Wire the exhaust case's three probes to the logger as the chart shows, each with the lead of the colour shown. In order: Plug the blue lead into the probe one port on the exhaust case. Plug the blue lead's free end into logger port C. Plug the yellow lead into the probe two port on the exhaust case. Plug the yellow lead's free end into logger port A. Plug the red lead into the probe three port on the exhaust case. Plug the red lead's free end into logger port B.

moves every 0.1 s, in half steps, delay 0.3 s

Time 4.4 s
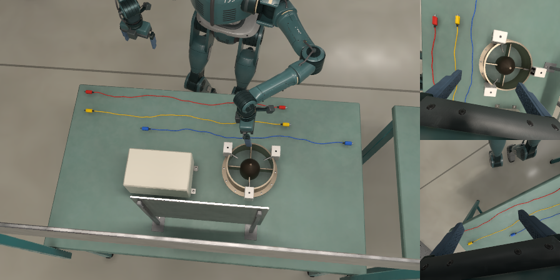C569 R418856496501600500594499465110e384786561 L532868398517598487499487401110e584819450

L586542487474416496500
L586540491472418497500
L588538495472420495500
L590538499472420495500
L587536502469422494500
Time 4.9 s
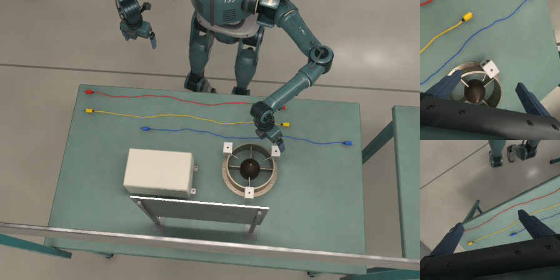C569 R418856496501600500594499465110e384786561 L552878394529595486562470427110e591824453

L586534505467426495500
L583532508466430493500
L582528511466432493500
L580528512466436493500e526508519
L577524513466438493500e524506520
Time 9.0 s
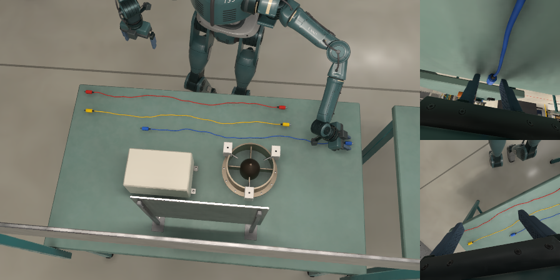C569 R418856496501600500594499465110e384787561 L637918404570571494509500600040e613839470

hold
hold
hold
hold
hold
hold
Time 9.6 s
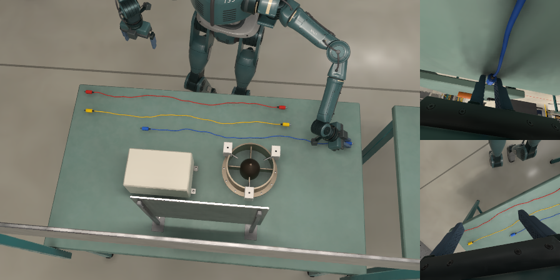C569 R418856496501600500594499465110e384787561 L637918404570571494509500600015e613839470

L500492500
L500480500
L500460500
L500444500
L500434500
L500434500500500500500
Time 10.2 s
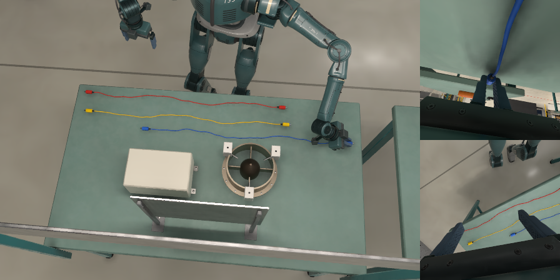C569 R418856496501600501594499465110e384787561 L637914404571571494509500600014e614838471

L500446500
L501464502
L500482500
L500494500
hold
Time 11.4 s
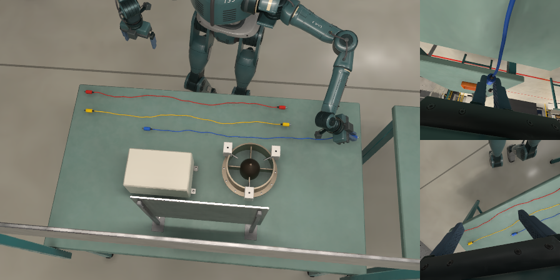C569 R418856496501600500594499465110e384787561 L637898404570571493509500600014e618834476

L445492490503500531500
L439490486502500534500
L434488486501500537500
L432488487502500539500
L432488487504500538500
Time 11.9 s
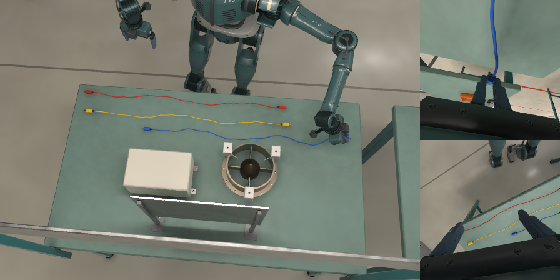C569 R418856496501600500594499465110e384787561 L625896402553585495509500600014e617833475

L432488487503500536500e491492484
L432488487503500536500e492492486
L432486487503500536500e490494487
L432484487503500536500e487498486
L432484487501500537500e487500486
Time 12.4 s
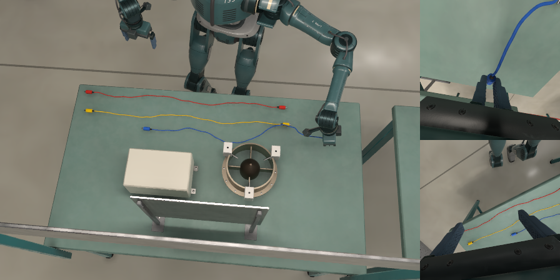C569 R418856496501600500594499465110e384786561 L607893399521598498509500600014e615831472

L432484487502500539500e487500486
L432482487504500538500
L432482487503500536500
L432482487503500536500
L432482487503500536500
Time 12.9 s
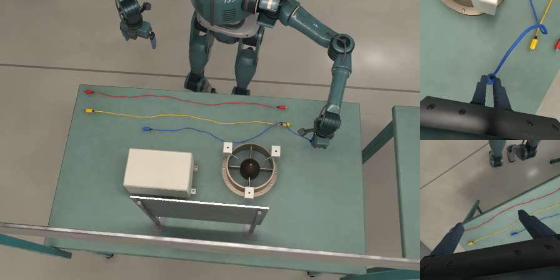C569 R418856496501600501594499465110e384786561 L591889396491600501509500600014e613831469

L435482488503498536500
L435480488501498537500
L435480488503500536500
L437480487503500536500
L447482489503500530500
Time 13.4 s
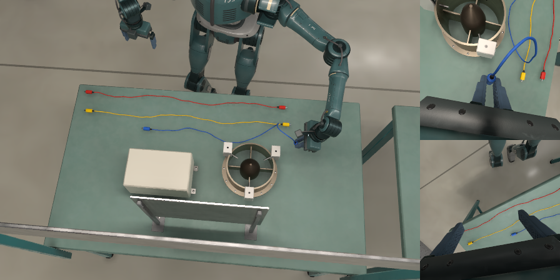C569 R418856496501600500594499465110e384786561 L571884392456590504509500600014e608833464

L458486491502500523500
L468488493500500520500
L479494497501500513500
L488496499501500506500
hold
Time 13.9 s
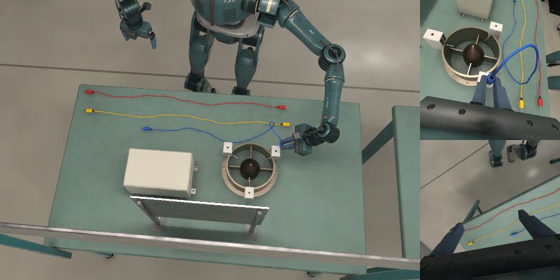C569 R418856496501600500594499465110e384786561 L558879390435575506509500600014e604835461

hold
hold
hold
hold
hold
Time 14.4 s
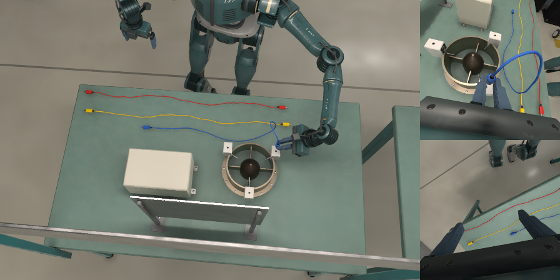C569 R418856496501600500594499465110e384786561 L555878389430571507509500600014e603836460

hold
L500506500
L502514499
L502526499
L502534499
L502534499501500502500
L501528497
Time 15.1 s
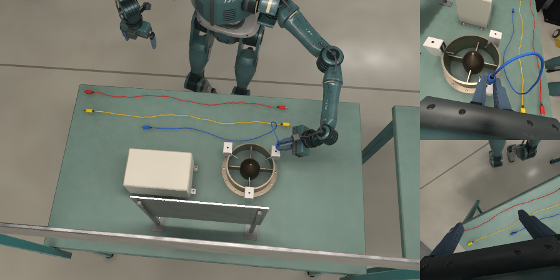C569 R418856496501600500594499465110e384786561 L555880389430571507509500600014e603837460

L499518498
L498510501
hold
hold
hold
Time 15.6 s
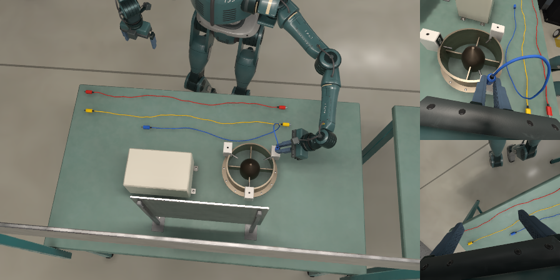C569 R418856496501600500594499465110e384786561 L555887389429571507509500600014e602840459

L500504500
L500510500
L500512500
L500512500
L500512500
L500512500
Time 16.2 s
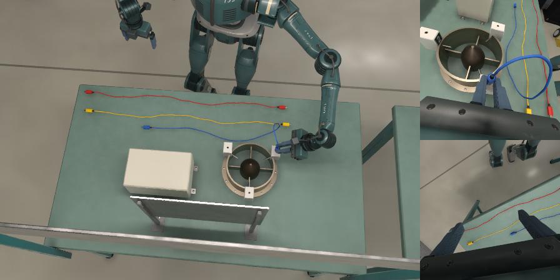C569 R418856496501600500594499465110e384786561 L555889389430571507510500600014e602840460

L500516500
L500518500
L500520500
L500524500
L500528500
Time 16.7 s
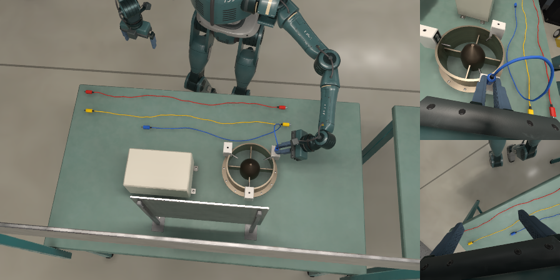C569 R418856496501600500594499465110e384786561 L555891389429570507509500600014e601841459

L500530500
hold
hold
L500522500500500496500
hold
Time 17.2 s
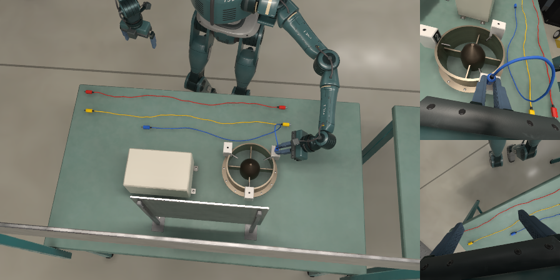C569 R418856497501600500594499465110e384786561 L555892389428569506509500600014e601842459

hold
L502516499
L502510499
L501504497
L501498497
L502496499
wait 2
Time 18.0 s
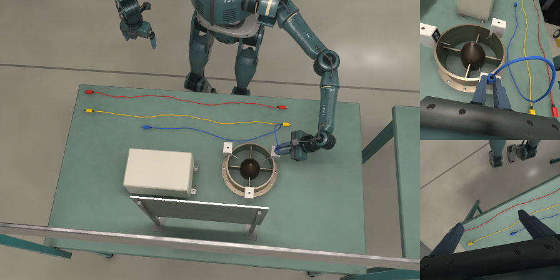C569 R418856496501600500594499465110e384786561 L555892389429570507510500600014e601842459

R500500500500500500460 L502496499500500500526
R500500500500500500460
R500500500500500500460 L502498499
hold
hold
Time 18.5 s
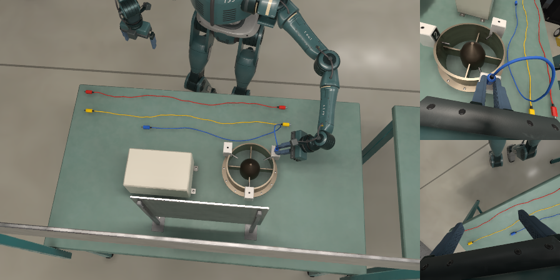C569 R418856496501600500594499465110e384786561 L555892389429570507510500600022e601841459

hold
R501502502500500500460
R500502500500500500462
R500500500
hold
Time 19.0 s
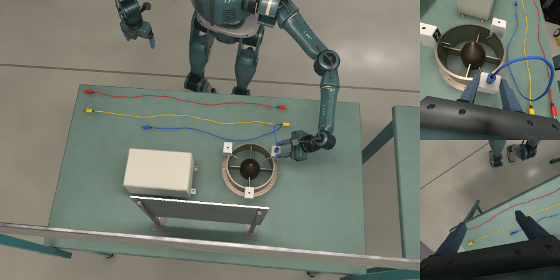C569 R418856496501600500594499465089e384786561 L556892389429570507510500600040e601842459

hold
hold
hold
Re510490502
Re519476502
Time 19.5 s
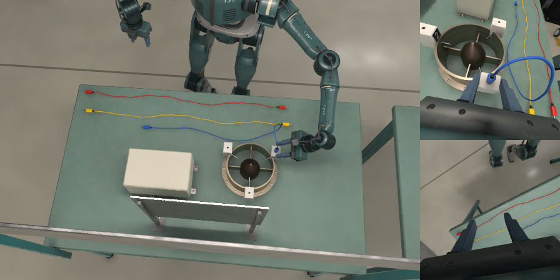C569 R418856496501600500594499465056e384786561 L556892389429570507510500600040e601842459

Re521472503
R494498505500498500500 L504496498
R484498514499496498500 L506494499
R472498526497492497500 L513484499
R461496535495488498500e476544562 L522478499
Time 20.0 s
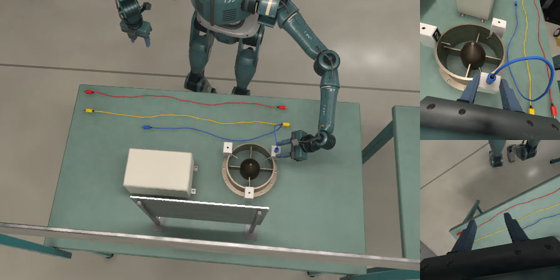C569 R418856496501600500594499465056e387782562 L556892389429570507510500600040e601842459

R447500544496484500500 L528468498
R438506548497478499500 L530460497
R435518541499472503500 L525452497
R438528528499468507500 L522448499
R448540511498466510500 L517452499
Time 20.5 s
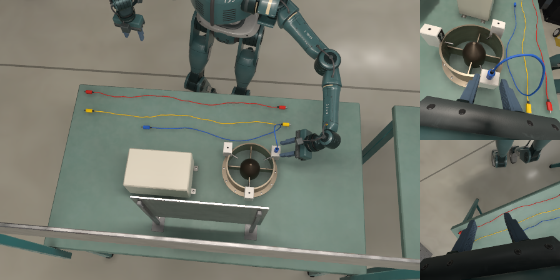C569 R409856505503600497597496476056e380797579 L561886388429570507510500600040e602839459

R457552493496466511500 L510456498
R467558480494466511500 L502466499
R477560473492466510500 L500476500
R487558471490466507500 L500486500
R494556472486466504500
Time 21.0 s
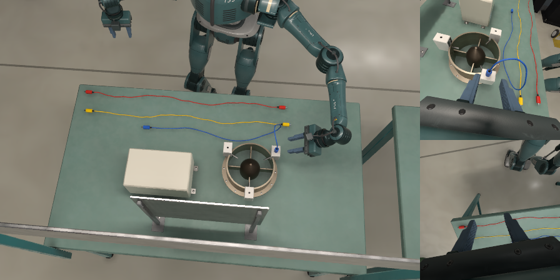C569 R396864509499600495600501503056e375815584 L565874388429570507509500600040e602835459

R496554473486466502500e494556505
R501548473484466503500e501516506
R505542472484466503500e502492504 Le503492503
R506540469484466503500e499504503
R504540465484468503500
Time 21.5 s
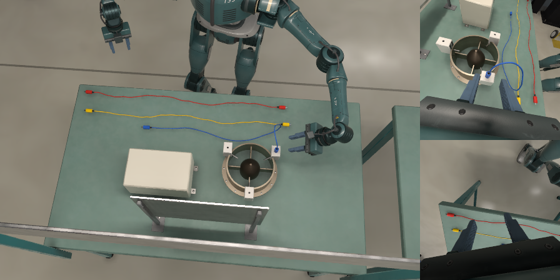C569 R393880502498599483594508534056e373826583 L565871388429571507510500600040e602834459

R508538459485468505500e497584488
R511538451487468506500e503628472
R512536440490468507500e510638456
R518536430495468509500e516622429
R523532421500468513500e520602409
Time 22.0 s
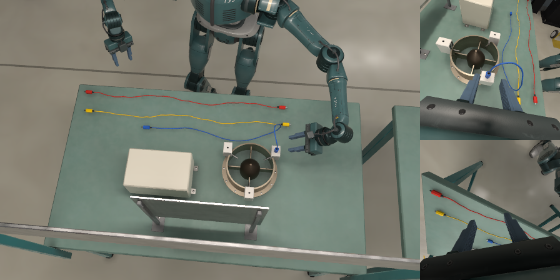C569 R394891493502595469579518559056e373835582 L565871388429571507510500600040e602833459

R530530416503468516500
R533528413506470517500
R536522415511472519500
R540518420514476522500
R541516426515478524500
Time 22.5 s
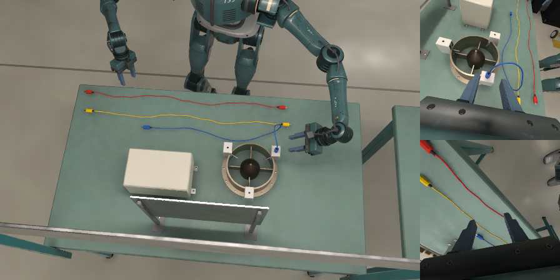C569 R400900473503594466555526579056e377865562 L565871388429571507510500600040e602833459

R541514431515480524500
R540508438516480526500
R539504445515482528500
R535502451516484530500
R535502456516486530500
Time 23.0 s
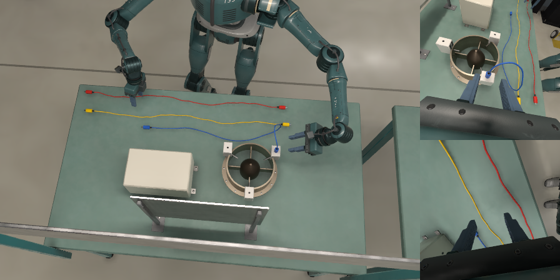C569 R410905452490597478529524593056e387871532 L565871388430571507510500600040e602833459

R532500459516486530500
R529496463514488531500
R525494464512488532500
R523492468511488533500
R520490471511490533500
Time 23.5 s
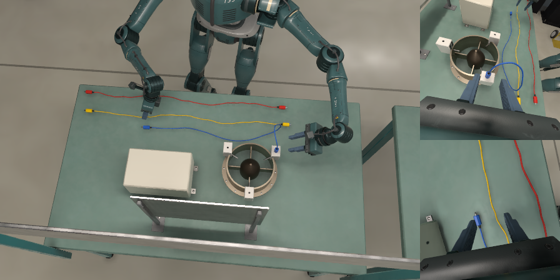C569 R420905438463593491508513599056e404866506 L565871388429571507510500600040e602833459

R516488473510490531500
R515488475508492527500
R513490481506494523500
R509494487503494516500
R505496491501496513500
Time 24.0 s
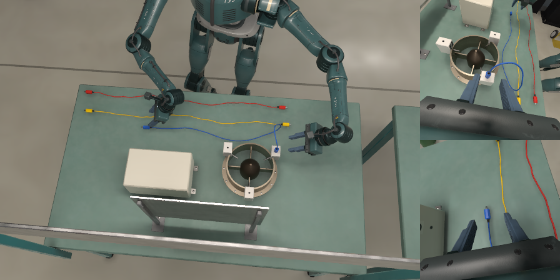C569 R424903430440580494497504600056e415861496 L565871388429571507510500600040e602833459

R502498495501498506500
hold
hold
hold
hold
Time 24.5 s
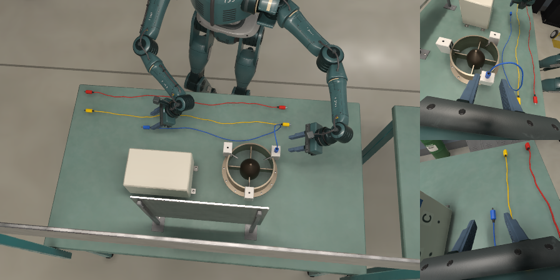C569 R426901427429571494492500600056e423859492 L565871388429571507510500600040e602833459

hold
hold
R501502502
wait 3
R494508501500500500484
R487516500500498500500
R476530500500496500500
R470540501500494500500
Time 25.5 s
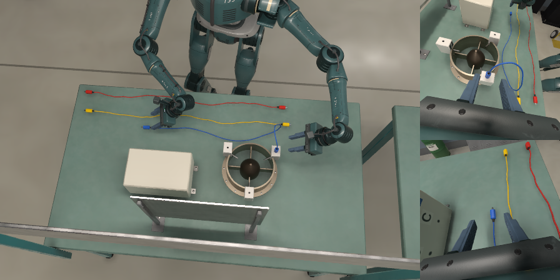C569 R427901427430571494492500600056e422859492 L565871388429571507510500600040e602833459

R467546500500494500500
R470546501500494500500
R476538500
R485532500500498500500
R491524500
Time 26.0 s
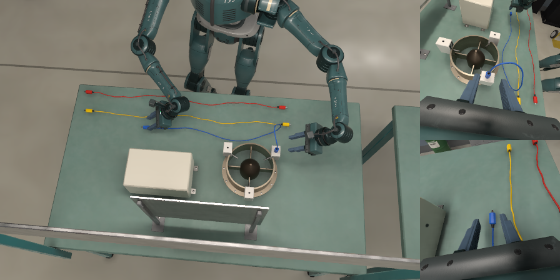C569 R420910427430571492488500599040e419862495 L565871388429571507510500600040e602833459

R496518500
R497512499
R499508498
R500504500
hold
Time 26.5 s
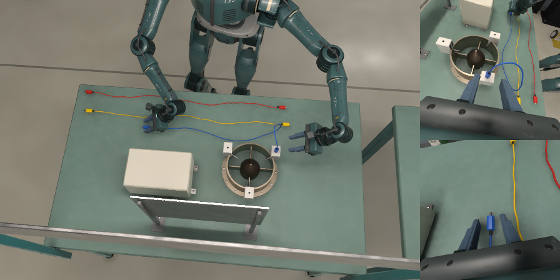C569 R416918427430571491486500599040e418865497 L565871388429571507510500600040e602833459

hold
hold
R500500500500500500460
hold
hold
hold
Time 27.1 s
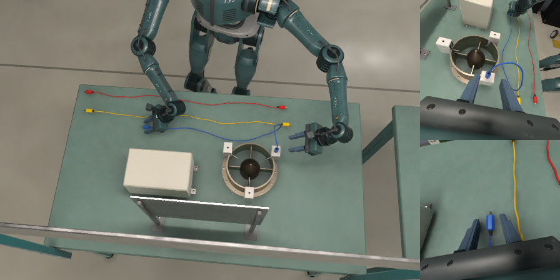C569 R416919427430571490486500599040e418866497 L565871388429571507510500600040e602833459

hold
hold
R500494500
R500484500
R500466500
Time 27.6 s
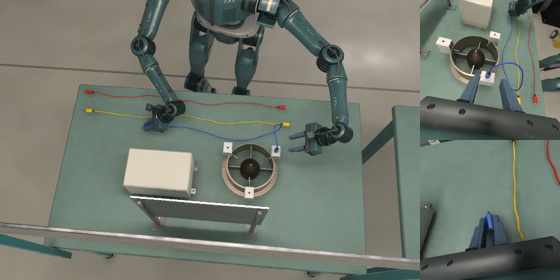C569 R416919427430571490486500599014e418866497 L565871388429571507510500600040e602833459

R499448498
R499434498
R500432500
R500442500
R500458500
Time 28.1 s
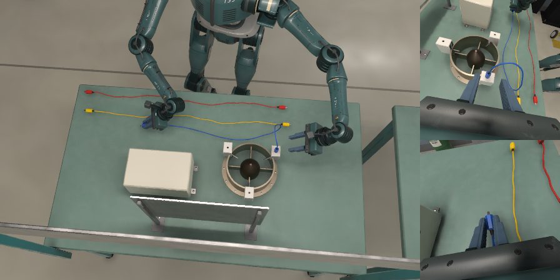C569 R416910427430571490486500599014e416863497 L565871388429571507510500600040e602833459

R500476500
hold
R500498500
hold
hold
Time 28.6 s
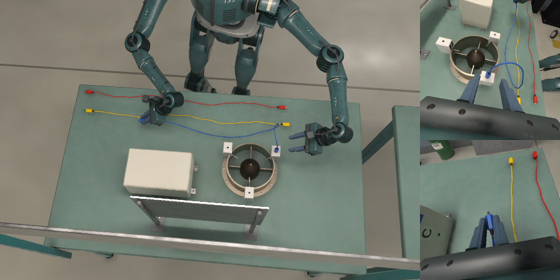C569 R416899427430571491486500599014e414858496 L565871388429571507510500600040e602833459

hold
R499502498500496500500
R500502496500492500500
R500504491500486500500
R499504489500480500500
R500506487498472501500
R500508485498468501500
R501510482500464500500
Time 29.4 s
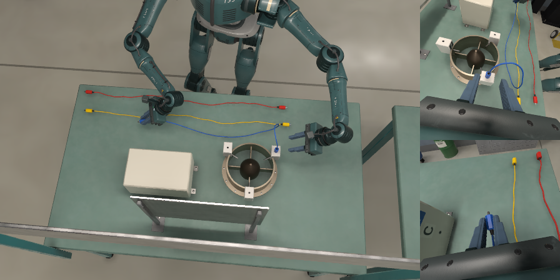C569 R416899426431571485479500598014e412858497 L565871388429571507510500600040e602833459

R502510479500462500500
R502508481500462500500
R502508481500462500500
R502508481500462500500
R502510481498462501500
